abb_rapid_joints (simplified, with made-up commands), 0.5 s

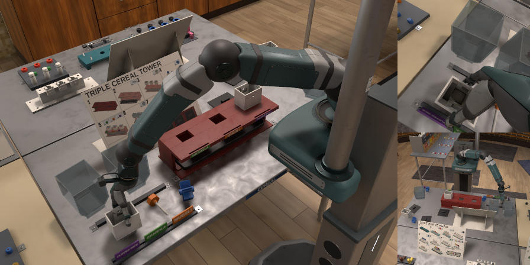R joints -61 66 74 26 71, 351 575 869, -51 28 -82, 84 -3 -54, 85, tips 15 -4 125, 21 99 126, 4 93 125. Torso joints 763. Base. Camera -360 781 1811, 61 -43 -66, -61 -79 -4
MoveAbsJ [-60.8,66.2,74.4,25.8,71.2], v10, fine, tool0;
g_MoveTo 85.0;
Set_thumb [15.4,-4.2,124.6];
Set_index [20.9,98.9,126.4];
Set_middle [4.5,92.8,125.4];
Set_torso [763.1];
Set_base [0.0,0.0,0.0];

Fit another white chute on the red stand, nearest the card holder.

MoveAbsJ [-60.7,66.3,74.3,25.9,71.2], v10, fine, tool0;
g_MoveTo 69.9;
Set_thumb [15.3,10.0,126.6];
Set_index [21.0,94.6,127.6];
Set_middle [4.5,86.9,125.5];
Set_base [-0.1,0.0,0.0];
